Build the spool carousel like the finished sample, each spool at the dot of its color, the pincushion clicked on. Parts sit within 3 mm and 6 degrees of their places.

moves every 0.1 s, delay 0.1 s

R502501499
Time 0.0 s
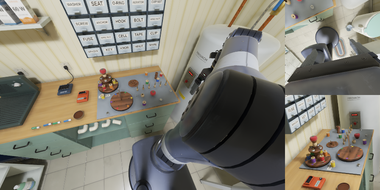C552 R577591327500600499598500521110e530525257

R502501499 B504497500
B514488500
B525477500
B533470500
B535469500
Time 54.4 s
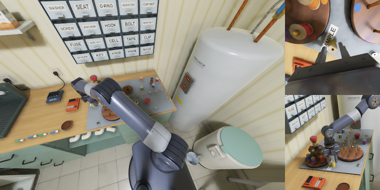C552 R401668357501600500584499446042e467574312

hold
R502499499501500500460
R502499499501500500460
R502500498500500500460
hold
R502500499
hold
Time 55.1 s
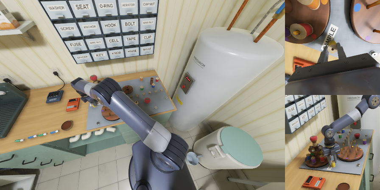C552 R401668357501600500584499446029e467574311

R502499499
R503491499
R506481499
R514472500
R523466501
R533465504500499500500
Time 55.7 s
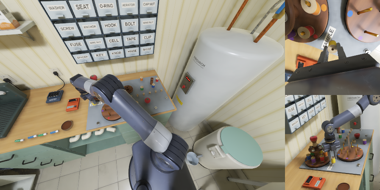C552 R405659357501600500584499446029e470569310

R540469505
R545474506500499500500
R548478505500498500500
R551484502
R552489499500499499500
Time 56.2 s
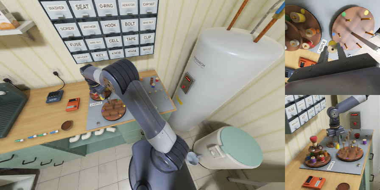C552 R427644360500600500585500448029e485551308

R552494493500499499500
R550499488
R546503483500499500500
R539507482
R528508485
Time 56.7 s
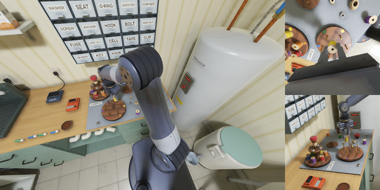C552 R452643355500600500586500450029e501538301

R518508489499499499500
R509505494
R504502497500500500500
hold
hold
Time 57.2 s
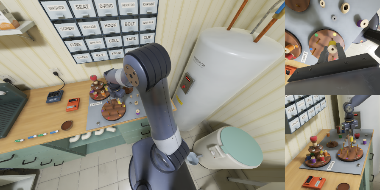C552 R459646351501600499587499450029e505536299

R500502499
R500504499501500501500
R501507499
R501510499501500500500
R501514500
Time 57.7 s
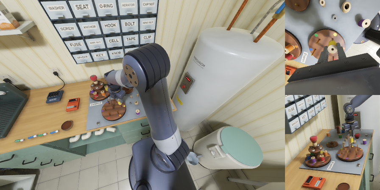C552 R459648351500600500587500450029e505536299

R501517500
R502520499
R501521499
R501517499
R501512499
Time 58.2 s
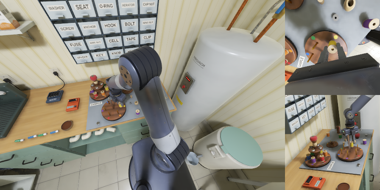C552 R459658351501600501587500450029e501539303

R501506499
hold
hold
R501500500500500500513
hold
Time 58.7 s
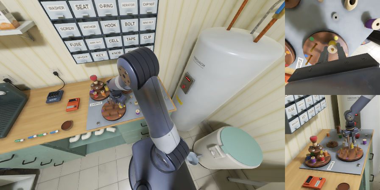C552 R458661351501600501587500450029e499541305

hold
hold
R502495499
R502486499
R508483506
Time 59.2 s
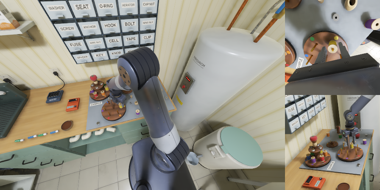C552 R459659351501600501587500450042e500540304

R517487518
R526494530500501500500
R532502536
R534506538500501500500
R534506539500501500500
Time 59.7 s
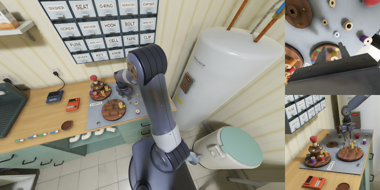C552 R470656365501600500586500449042e505540308

R534505539500502500500
R533505538
R533504539
R533502539501501499500
R532502538501502499500
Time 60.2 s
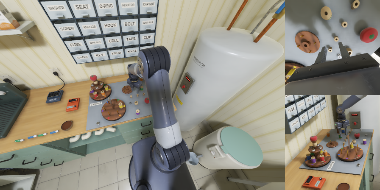C552 R487658387500600500585499448042e512546321

R528502535
R523503529500501500500
R517504521
R510503511
R505501504
